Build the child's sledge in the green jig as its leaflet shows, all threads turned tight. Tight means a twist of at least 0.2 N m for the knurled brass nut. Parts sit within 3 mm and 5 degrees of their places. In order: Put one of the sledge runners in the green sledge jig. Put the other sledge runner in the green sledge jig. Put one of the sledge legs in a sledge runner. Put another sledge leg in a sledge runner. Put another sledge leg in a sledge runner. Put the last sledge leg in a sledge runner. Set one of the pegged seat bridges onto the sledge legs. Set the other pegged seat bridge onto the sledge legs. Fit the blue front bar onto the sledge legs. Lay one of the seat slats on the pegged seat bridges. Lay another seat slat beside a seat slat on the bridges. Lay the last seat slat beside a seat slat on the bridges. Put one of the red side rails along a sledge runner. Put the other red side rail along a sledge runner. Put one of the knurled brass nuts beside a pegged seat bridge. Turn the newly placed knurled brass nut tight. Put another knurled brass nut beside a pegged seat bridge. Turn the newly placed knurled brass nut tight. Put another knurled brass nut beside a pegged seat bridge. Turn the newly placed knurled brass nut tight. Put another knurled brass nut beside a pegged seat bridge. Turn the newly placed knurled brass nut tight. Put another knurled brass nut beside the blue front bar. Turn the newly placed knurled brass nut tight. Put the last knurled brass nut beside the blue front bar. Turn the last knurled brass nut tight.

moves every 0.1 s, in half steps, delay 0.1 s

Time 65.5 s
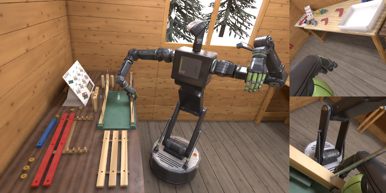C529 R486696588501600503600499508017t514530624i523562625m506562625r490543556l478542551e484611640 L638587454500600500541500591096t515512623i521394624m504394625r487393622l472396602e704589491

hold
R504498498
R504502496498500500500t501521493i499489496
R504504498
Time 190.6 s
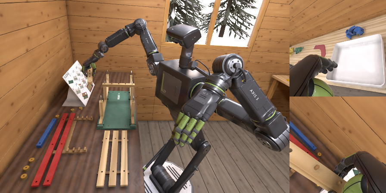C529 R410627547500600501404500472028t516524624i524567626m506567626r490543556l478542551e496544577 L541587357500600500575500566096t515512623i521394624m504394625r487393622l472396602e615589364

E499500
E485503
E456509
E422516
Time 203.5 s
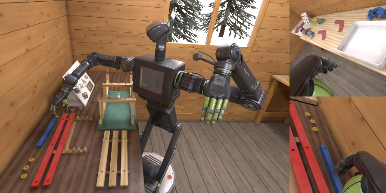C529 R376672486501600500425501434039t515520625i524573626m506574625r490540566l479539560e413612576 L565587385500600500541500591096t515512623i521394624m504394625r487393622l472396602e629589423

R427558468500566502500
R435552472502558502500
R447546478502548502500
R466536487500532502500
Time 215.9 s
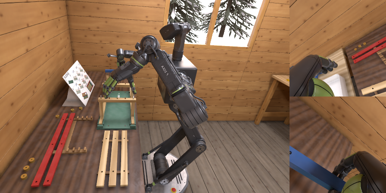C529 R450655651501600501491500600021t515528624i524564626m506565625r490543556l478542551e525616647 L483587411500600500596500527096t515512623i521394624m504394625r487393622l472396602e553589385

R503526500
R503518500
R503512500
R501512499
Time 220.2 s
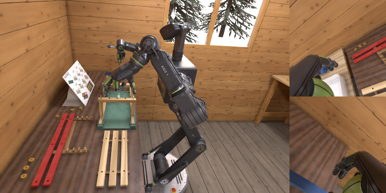C529 R450635651500600500491500600034t515522625i524571626m506572626r490540566l478539560e523609648 L483587411500600500596500527096t515512623i523394624m506394625r490460569l479461561e553589385

Lr500500498 E513501
Lr500500498 E537503
Lr500500499 E568505
E600507
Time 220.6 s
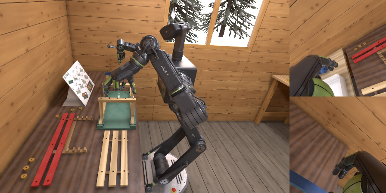C529 R450635651500600500491500600034t515522625i524571626m506572626r490540566l478539560e523609648 L483587411500600500596500527096t515512623i523394624m506394625r490460567l479461559e553589385

E627509
E647510
E658511
E662511
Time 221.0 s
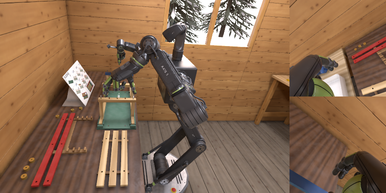C529 R450635651500600500491500600034t515522625i524571626m506572626r490540566l478539560e523609648 L483587411500600500596500527096t515512623i523394624m506394625r490460567l479461559e553589385

E657510
E643509
E621508
E592506
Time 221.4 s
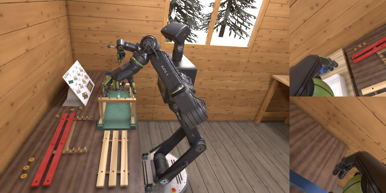C529 R450635651500600500491500600034t515522625i524571626m506572626r490540566l478539560e523609648 L483587411500600500596500527096t515512623i523394624m506394625r490460567l479461559e553589385

E558504
hold
hold
hold
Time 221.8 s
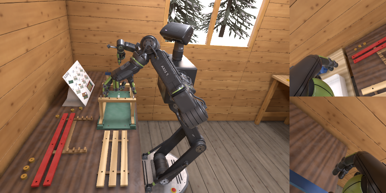C529 R450635651500600500491500600034t515522625i524571626m506572626r490540566l478539560e523609648 L483587411500600500596500527096t515512623i523394624m506394625r490460567l479461559e553589385

hold
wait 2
R506484487500488500500 L497516503t500498501i501503501m500502500
R509468474500474500500 L492536509500502500500t500488501i501515501m500512500
R515452460499462502500 L488560514500504500500t500489501
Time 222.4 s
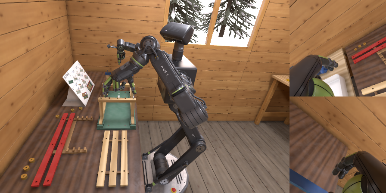C529 R450634650500600500488500599034t515522625i524571626m506572626r490540566l478539560e523608648 L482588411500600500596500527096t515512623i523395624m506394625r490460567l479461559e553590385

R519442450499452502500 L483578517500504500500t500487501i500511500m500512500
R518436445500446500500 L480592520500504500500t500488500i500510500m500512500
R517434443500446500500 L478598523500504500500t500488500i500512500m500512500
R517434443498446499500 L475602523502504501500t500489500i500511500m500512500
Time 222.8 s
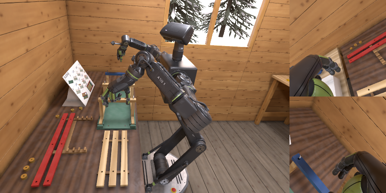C529 R454623640500600500455500590034t515522625i524571626m506572626r490540566l478539560e529602650 L478604415500600500597500524071t515497625i524412626m506409625r490460567l479461559e557594384

R517434443498444499500 L474602525500506503500t500489500i500510500m500512500
R517434443497442500500 L474604525499506502500t500491500i500505500m500505500
R518434445499444502500 L475602526500506500500t500498500i500504500m500505500
R520434443500444500500e473504495 L475604526t500497500
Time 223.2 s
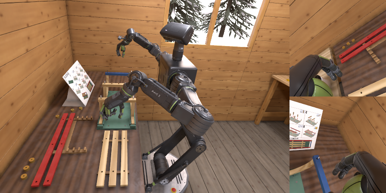C529 R457609628500600500423500564034t515522625i524571626m506572626r490540566l478539560e530600650 L473626420500600500598500521044t515483625i524425626m506424625r490460567l479461559e559597384

R517436443498446499500 L474602525500504503500t500493499i499505499m500505499r500499498
R515438445498446499500 L474604525500506503500t500498500i499500500m500501500r500500499
R513444451498450499500 L474604525500506500500i500499500
R512454461498462499500 L474604525500504500500
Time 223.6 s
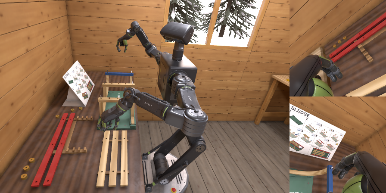C529 R461596616500600500404500528034t515522625i524571626m506572626r490540566l478539560e521601648 L467649426500600500599500517035t515478624i523428625m506427625r490460566l479461559e554599384

R512466473498474499500 L475602523499504502500e447518507
R509482487499486502500e510480503 L475600523500506503500e444522510
Re516488506 L475598523e444526513
R503498503 L479590522500504500500
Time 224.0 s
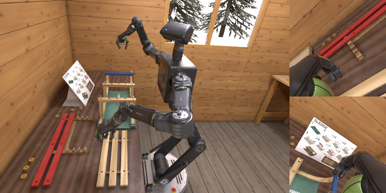C529 R462588609500600500400500507034t515522625i524571626m506572626r490540566l478539560e518597647 L462671431500600500599500513039t515480625i524426625m506426625r490460566l479461559e543603386

L483574517499504502500
L488558511
L495540506
L499518502
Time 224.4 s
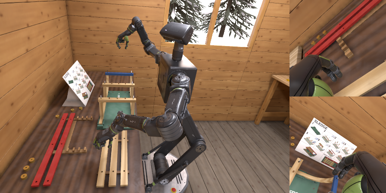C529 R462588610500600500400500507034t515522625i524571626m506572626r490540566l478539560e519597647 L458689435500600500599500510039t515480625i524426625m506426625r490460566l479461559e534609389

hold
L501498498
hold
hold
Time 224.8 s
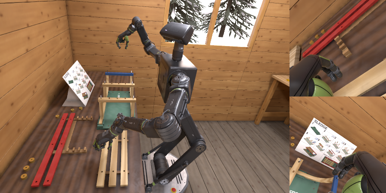C529 R463588610500600500400500507034t515522625i524571626m506572626r490540566l478539560e519597647 L457691435500600500599500511039t515480625i524426625m506426625r490460566l479461559e533611389

hold
L501498498
L501498496
hold
hold
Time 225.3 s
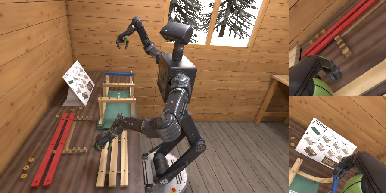C529 R462588610500600500400500507034t515522625i524571626m506572626r490540566l478539560e519597647 L457691434500600500599500511039t515480625i524426625m506426625r490460566l479461559e533611389

hold
L503514505
L505532510
L506540508
